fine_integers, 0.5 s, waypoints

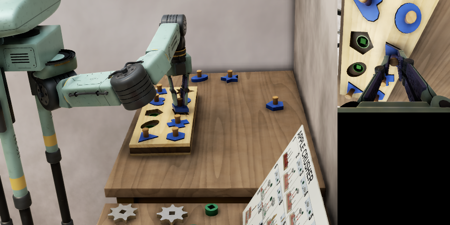R 571 148 86, 0 0 -100, 92 40 0, 17. Base. Camera 830 -1421 751, -17 90 -41, 99 15 -8
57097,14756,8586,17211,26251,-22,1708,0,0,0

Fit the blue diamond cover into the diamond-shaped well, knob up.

57106,14718,7375,17326,26176,-22,0,-20,-8,0
